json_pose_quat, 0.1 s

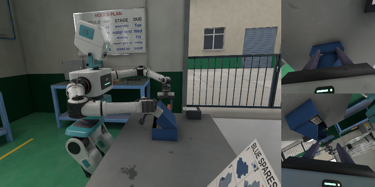R 504 -160 229, 0 95 -32, -82 19 55, 74. L 567 103 90, 1 -29 -96, 100 0 1, 69. Base. Camera 610 -1092 544, -19 95 -23, 98 19 -4
{"right": {"position": [0.504, -0.160, 0.229], "rotation": [0.270, -0.373, 0.723, 0.516], "gripper": 0.074}, "left": {"position": [0.567, 0.103, 0.090], "rotation": [0.107, 0.699, 0.700, -0.101], "gripper": 0.069}, "base": [0.000, 0.000, 0.000]}

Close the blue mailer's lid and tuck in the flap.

{"right": {"position": [0.511, -0.150, 0.249], "rotation": [0.250, -0.451, 0.738, 0.435]}, "left": {"position": [0.565, 0.105, 0.078], "rotation": [0.098, 0.701, 0.699, -0.099], "gripper": 0.070}}
